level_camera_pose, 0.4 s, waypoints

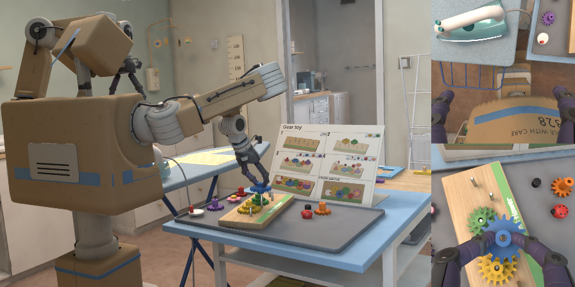R 121 371 1489, 35 89 31, 66 0 -75, 17, tips 0 -17 146, 0 16 146. L -308 76 1565, 0 100 0, 86 0 -51, 126, tips 0 75 146, 0 -74 147. Base. Camera 489, -1 15 99, 100 7 0
R530593622535589531566500425017t500500500i500500500 L423519641500600500586500449126t500500500i500500500 B500500500

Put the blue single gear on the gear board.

R530595622535589531566500425002t500504499i500495499
